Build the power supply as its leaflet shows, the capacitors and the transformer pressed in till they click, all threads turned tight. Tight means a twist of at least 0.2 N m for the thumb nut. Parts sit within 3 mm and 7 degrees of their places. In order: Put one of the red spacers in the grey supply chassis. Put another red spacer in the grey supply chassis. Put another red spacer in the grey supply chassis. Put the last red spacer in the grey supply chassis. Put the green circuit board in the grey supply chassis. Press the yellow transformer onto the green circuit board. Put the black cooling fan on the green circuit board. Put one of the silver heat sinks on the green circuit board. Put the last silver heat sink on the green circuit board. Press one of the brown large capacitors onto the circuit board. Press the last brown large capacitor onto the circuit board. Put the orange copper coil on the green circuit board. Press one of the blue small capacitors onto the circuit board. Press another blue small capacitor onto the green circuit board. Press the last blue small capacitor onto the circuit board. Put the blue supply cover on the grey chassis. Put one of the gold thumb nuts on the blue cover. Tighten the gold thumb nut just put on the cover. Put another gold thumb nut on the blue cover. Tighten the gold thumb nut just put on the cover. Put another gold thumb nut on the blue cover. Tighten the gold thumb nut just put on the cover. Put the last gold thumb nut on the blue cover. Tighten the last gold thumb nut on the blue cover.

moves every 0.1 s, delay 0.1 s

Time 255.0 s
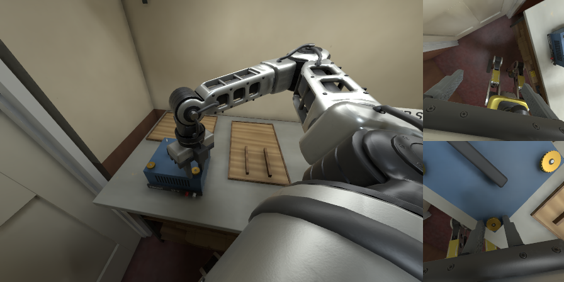C541 R486589313500600500565500576034e553524339 L422523239500600500574500567110e401485173 E458542

R500501500500440500500
R500500500500440500500e501498500
R500500500500439500500
R500499500500439500500
R500500500500439499500
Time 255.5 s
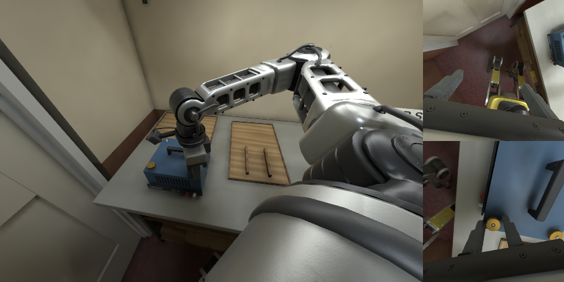C541 R486589313500600500461500592034e553524339 L422523239500600500574500567110e401485173 E458542

R500500500500439499500e498498500
R500500500500439500500
R500500500499439500500
R501500500499440500500
R500500500500440500500e500499500
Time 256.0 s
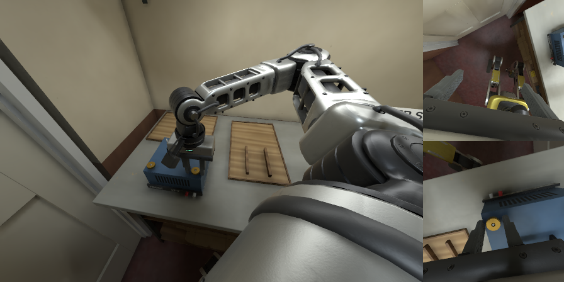C541 R486589313500600500400500505034e553524339 L422523239500600500574500567110e401485173 E458542

R500500500500439500500
R500500500500439500500
R500500500500439500500e500500500
R500500500500439500500
R500500500500442499500
